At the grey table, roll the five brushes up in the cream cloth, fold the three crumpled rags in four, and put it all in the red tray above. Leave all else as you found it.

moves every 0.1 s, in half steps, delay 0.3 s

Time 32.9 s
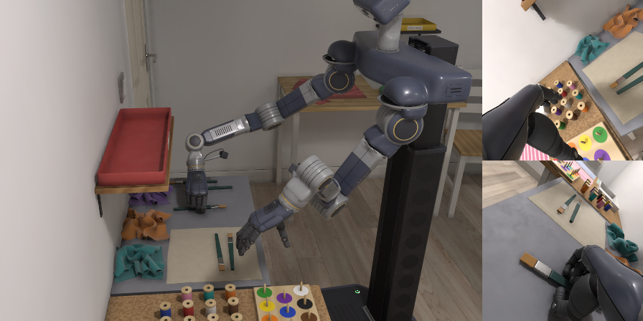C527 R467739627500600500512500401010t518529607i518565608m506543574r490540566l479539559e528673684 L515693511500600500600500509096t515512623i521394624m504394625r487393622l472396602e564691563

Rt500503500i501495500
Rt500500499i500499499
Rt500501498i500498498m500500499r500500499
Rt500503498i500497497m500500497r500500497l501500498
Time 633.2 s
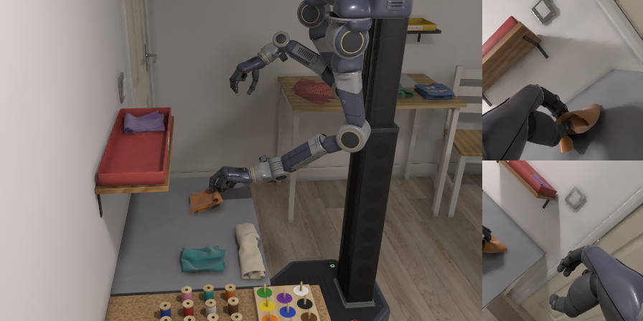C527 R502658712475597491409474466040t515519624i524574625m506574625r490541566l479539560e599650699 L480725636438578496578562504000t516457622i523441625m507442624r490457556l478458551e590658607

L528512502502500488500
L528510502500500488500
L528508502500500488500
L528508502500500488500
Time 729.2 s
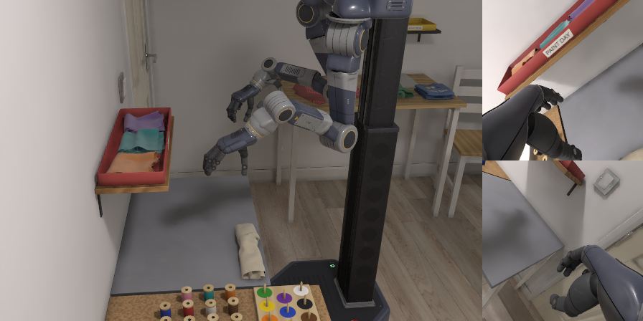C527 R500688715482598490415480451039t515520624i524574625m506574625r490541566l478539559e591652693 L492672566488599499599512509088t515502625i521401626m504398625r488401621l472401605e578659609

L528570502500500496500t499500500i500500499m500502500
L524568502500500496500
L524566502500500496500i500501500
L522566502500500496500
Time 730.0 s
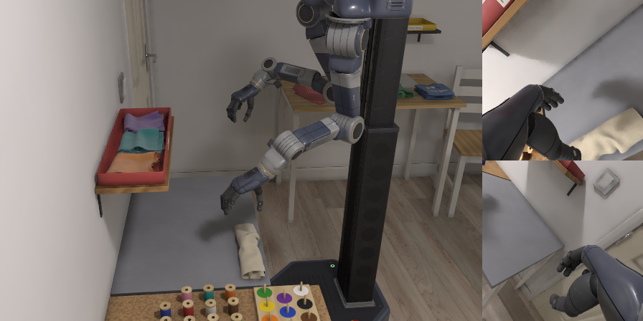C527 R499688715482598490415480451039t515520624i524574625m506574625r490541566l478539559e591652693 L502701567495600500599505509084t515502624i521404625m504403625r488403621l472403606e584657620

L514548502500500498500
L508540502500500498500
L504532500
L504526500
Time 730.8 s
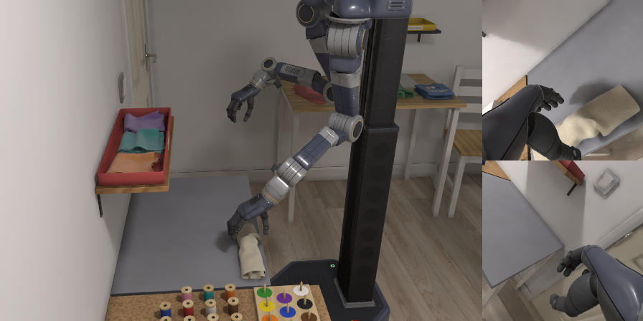C527 R499688715482598490415480451039t515520624i524574625m506574625r490541566l478539559e591652693 L507722567499600500600501509084t515502624i521404626m504403625r488403621l472403606e584657623

L500532500l500501501
L500538500t500494501i500502500m500502500r500501500
L500536500t500499500i500499500m500500499r500501500l500499500
L500530500t500496500i500502500m500501500l500501500
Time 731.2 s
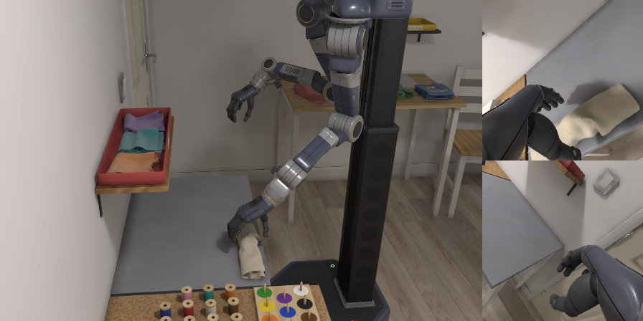C527 R500688715482598490415480451039t515520624i524574625m506574625r490541566l478539559e591652693 L507724567499600500600501509083t515502624i521404626m504403625r488403621l472402606e584657622

L502522500t500502500i500499500r500501500
L502516500t500502500i500502500
L502514502m500501500
L502508500l499497499
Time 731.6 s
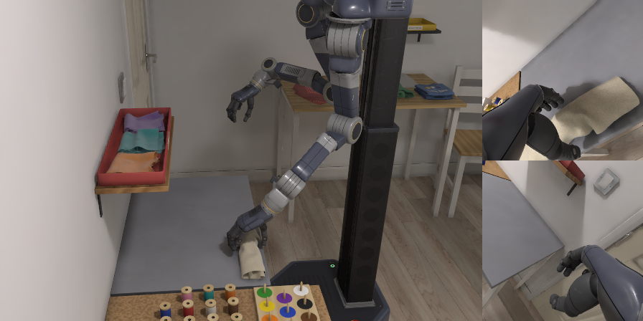C527 R499688715482598490415480451039t515520624i524574625m506574625r490541566l478539559e591652693 L507732567499600500600501509079t515498625i521405626m504404625r488404621l473405607e583658620

hold
hold
hold
hold
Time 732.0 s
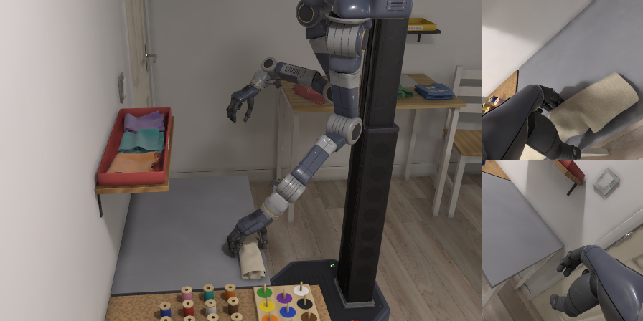C527 R499688715482598490415480451039t515520624i524574625m506574625r490541566l478539559e591652693 L507734567499600500600501509080t515500625i521406626m504405625r488405621l473406608e583658619

Lt500498500i500502500m500503500r500503500l500502501
Lt500497500i500501500m500501500
Lt500498500i500502500m500502500
Lt500498500
Lt500493500i500504500m500503500r500503500l500503501
Lt500501500i500499500m500501500
Lt500497500i500502500m500502500
Lt500501500m500502500
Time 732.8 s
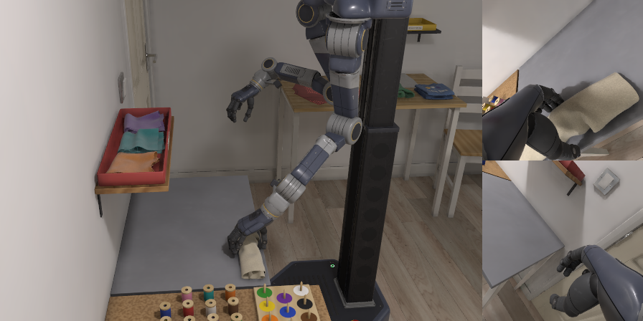C527 R499688715482598490415480451039t515520624i524574625m506574625r490541566l478539559e591652693 L507734567499600500600501509074t515497625i521408626m504408625r488408621l472407608e583658619

Lt500496500m500501500
Lt500492500i500504500m500502500
Lt500499500i500502500m500503500r500503500l500502501
Lt500500499m500502500
Lt500496500i500504500m500503500r500505500l500504500
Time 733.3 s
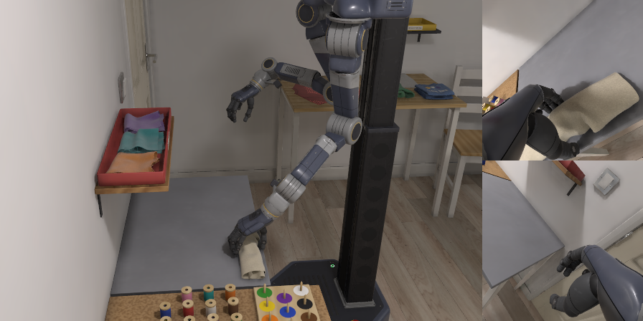C527 R499688715482598490415480451039t515520624i524574625m506574625r490541566l478539559e591652693 L507734567499600500600501509068t515493625i521411626m504410625r488410621l472409609e583658619

Lt500501500i501500500m500501500r500505500l501505500
Lt500496500i500503500m500503500r500506500l500505500
Lt500501500m500503500r500501500l500499500
Lt500497500m500501500r500502500l500502500
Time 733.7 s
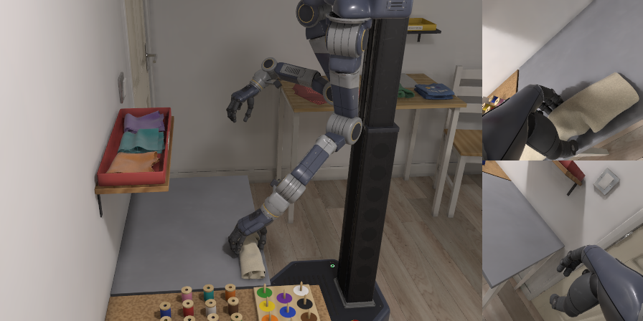C527 R499688715482598490415480451039t515520624i524574625m506574625r490541566l478539559e591652693 L507734567499600500600501509060t515489625i521415626m504414625r488414621l472414610e583658619

Lt500501500m500501500r500498500l500498500
Lt500498500i500503500m500503500r500501500l500502500
Lt500497500i500502500m500502500r500504500l500504500
Lt500499500i500502500m500503500r500501500l500502500
Lt500496500i500502500r500505500l500504500
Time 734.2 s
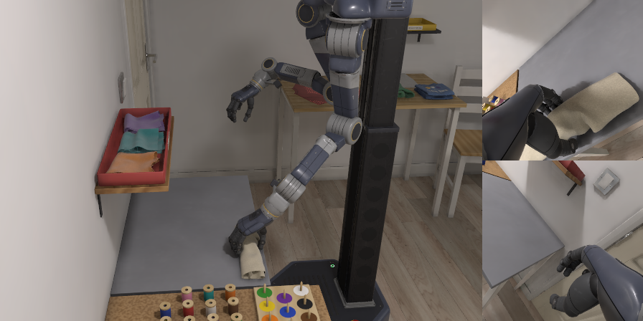C527 R499688715482598490415480451039t515520624i524574625m506574625r490541566l478539559e591652693 L507734567499600500600501509056t515488625i521417626m504417625r488417621l472415610e583658619

Lt500498500i500503500m500504500r500501500l500501500
Lt500497500i500502500m500501500r500504500l500504500
Lt500498500i500503500m500503500l500502500
Lt500497500i500502500m500501500r500504500l500504500
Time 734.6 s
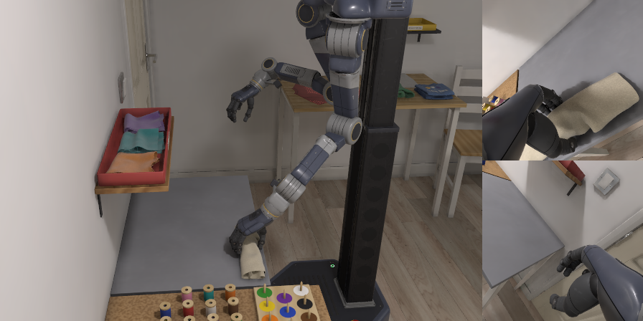C527 R499688715482598490415480451039t515520624i524574625m506574625r490541566l478539559e591652693 L507734567499600500600501509049t515485625i521421626m504421625r488422621l472420610e583658619

Lt500493499i500504500m500503500r500504500
Lt501487498i500507499m500504499r500504500l500503500
Lt501487498i500508499m500505499r500503500l500503500
Lt501489498i500508499m500504499r500503500l500503500
Lt501489498m500503500r500503500l500503500
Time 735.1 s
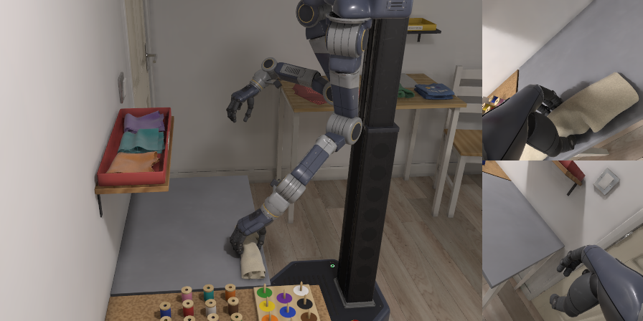C527 R499688715482598490415480451039t515520624i524574625m506574625r490541566l478539559e591652693 L507734567499600500600501509044t515481625i521423626m504423625r488426621l472424610e583658619

Li500508499m500503500r500503500
Lt501488498i500509499m500503500r500503500l500502500
Lr500503500
Lm500503499r500504500
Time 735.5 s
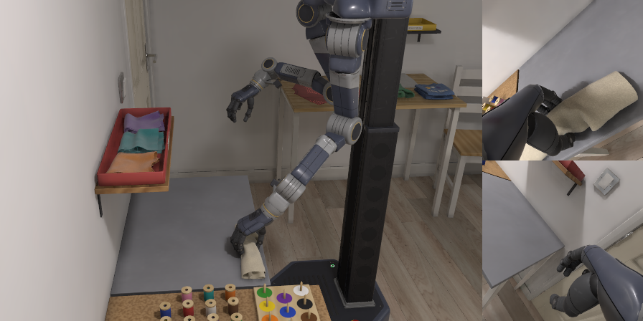C527 R499688715482598490415480451039t515520624i524574625m506574625r490541566l478539559e591652693 L507734567499600500600501509038t515478624i521425626m504426625r488428622l472428610e583658619

Li500509498m500504499l501501500
Lt501487497
hold
hold
hold
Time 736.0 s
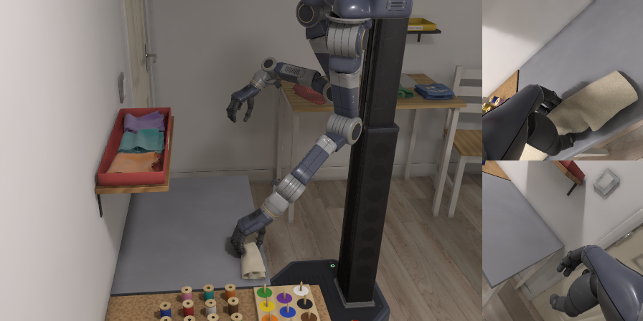C527 R499688715482598490415480451039t515520624i524574625m506574625r490541566l478539559e591652693 L507734567499600500600501509037t516478624i521425626m504427625r488429622l472430610e583658619

hold
hold
L502494502
L500488502
L500484500
